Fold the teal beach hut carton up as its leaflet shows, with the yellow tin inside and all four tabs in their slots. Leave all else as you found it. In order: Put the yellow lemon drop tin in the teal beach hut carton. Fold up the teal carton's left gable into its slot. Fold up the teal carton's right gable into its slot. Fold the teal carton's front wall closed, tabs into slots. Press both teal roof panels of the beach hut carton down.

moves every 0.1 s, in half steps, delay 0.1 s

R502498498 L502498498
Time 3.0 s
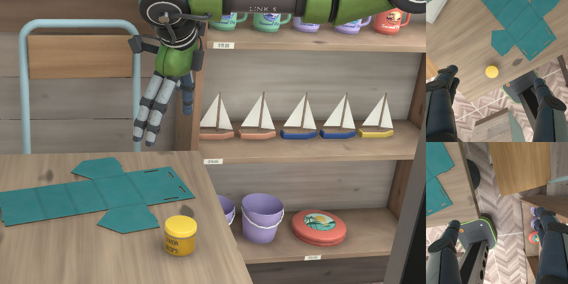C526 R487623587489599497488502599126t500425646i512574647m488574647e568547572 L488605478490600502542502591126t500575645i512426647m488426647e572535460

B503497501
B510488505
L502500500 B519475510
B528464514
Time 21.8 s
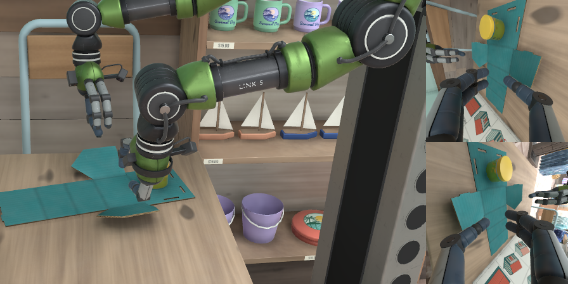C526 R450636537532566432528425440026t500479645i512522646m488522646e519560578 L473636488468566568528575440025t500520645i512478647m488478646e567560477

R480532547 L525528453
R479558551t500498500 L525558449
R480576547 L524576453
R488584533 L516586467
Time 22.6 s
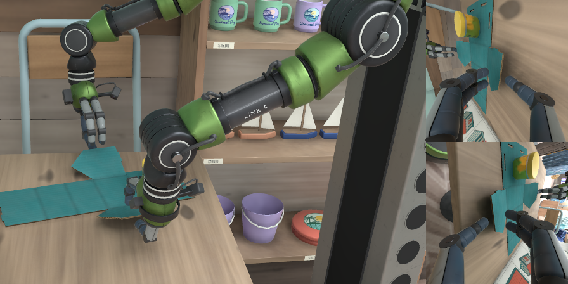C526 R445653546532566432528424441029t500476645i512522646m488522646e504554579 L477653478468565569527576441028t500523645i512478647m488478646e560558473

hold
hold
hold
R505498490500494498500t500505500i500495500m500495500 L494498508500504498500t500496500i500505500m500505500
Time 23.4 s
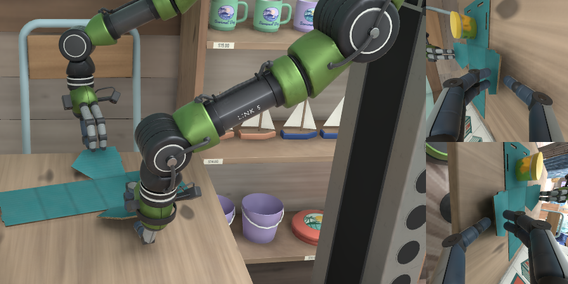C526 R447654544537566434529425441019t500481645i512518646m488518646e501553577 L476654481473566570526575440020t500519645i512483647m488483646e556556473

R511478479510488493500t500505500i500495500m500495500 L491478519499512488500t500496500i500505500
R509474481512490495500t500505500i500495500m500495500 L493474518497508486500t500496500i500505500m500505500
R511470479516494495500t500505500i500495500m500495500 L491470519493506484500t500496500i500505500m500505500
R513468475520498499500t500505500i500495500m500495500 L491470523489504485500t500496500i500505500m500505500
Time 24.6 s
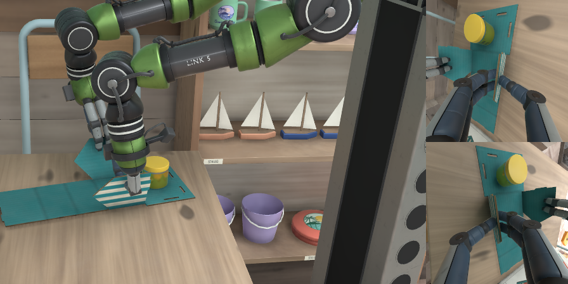C526 R453643529534587464533453418000t500493644i512506646m488506646e515558568 L469643495495587550542547422000t500509643i512495646m488495645e543551483

R511496481t500526484 Lt500475485
Lm500522487
Li500523486
hold
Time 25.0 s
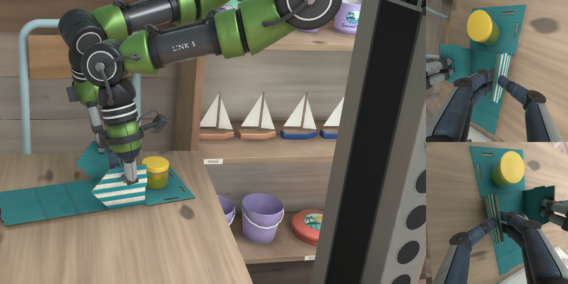C526 R455643526531590470533460414000t500493643i512506646m488506646e515558567 L468643498497590543545540420000t500508643i512495646m488495645e540549485

hold
R510494501495500512500 L508494504495500514500
R520492505487500525500 L517492509487500527500
R528488508482500537500 L527490513482500537500
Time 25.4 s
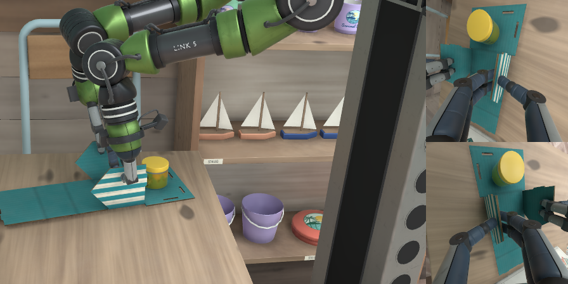C526 R455643526527591469535460415000t500493643i512506646m488506646e519559569 L468643498493591541543540419000t500508643i512495646m488495646e545552485

R535486510480500541500 L533488514482500541500
R535488512478500543500 L533488514482500543500
R531492512478500543500 L531492514482500545500
R529494512478500543500 L529494512480500545500
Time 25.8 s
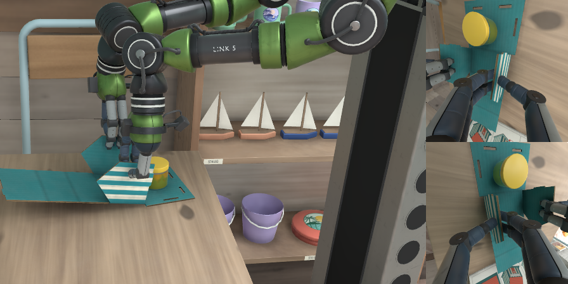C526 R459641528506591459544460419000t500493643i512506646m488506646e537563579 L473641500472591531534540415000t500508643i512495646m488495646e564559486

R529496510478500545500t500525485i500476486m500476486 L527496513480500545500
R529496510478500545500 L529496512480500545500
R531496512478500543500 L529498514480500543500
R533500512480500537500 L531500514482500539500t500476486i500524486m500523486
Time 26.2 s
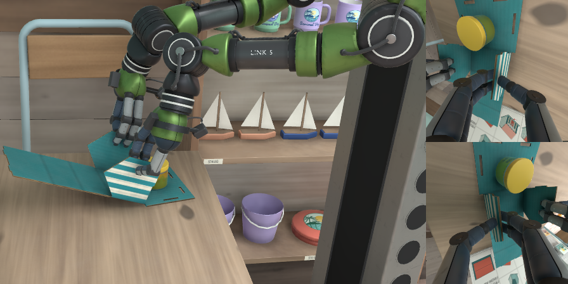C526 R463640530486585449553463424000t500493643i512506646m488506646e552562587 L476640502452585521526537411000t500508643i512495646m488495646e579562485

R537502514486498529500 L533502516488502531500
R541506518493498514500 L539506518495502516500
R547510520498500502500 L543510522500502502500
R549516521504500492500 L547516522506500492500
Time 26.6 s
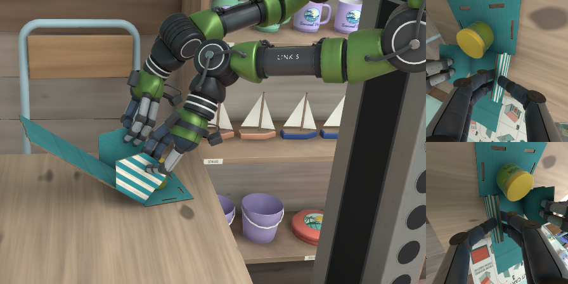C526 R468640532476580444557465426000t500493643i512506646m488506646e561561593 L481640504442580517521535409000t500508643i512495646m488495646e587563483

R549522521505500486500 L547522522507500486500
R545528520507500482500t500524486i500475485m500476485 L545526520509500483500
R541530518509500481500 L539528518509500481500t500478488i500525484m500524486
R535530516509500481500t500521489i500474484m500474484 L535530516509500481500t500480490i500526484
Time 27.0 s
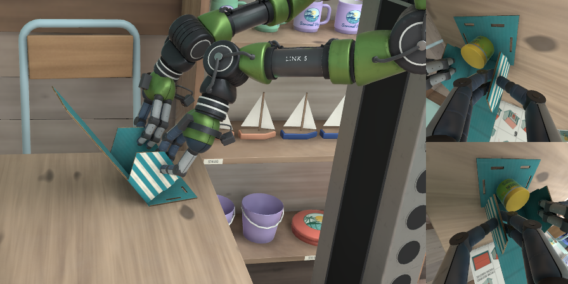C526 R475643536482583447554463424000t500495642i512507647m488508646e563560595 L488643508448583520524537410000t500506641i512494646m488494646e589563482

R529528512507498484500 L529528512509500481500
R523524511505498486500t500520490i500473482m500473484 L523524509i500527483m500525485
hold
hold
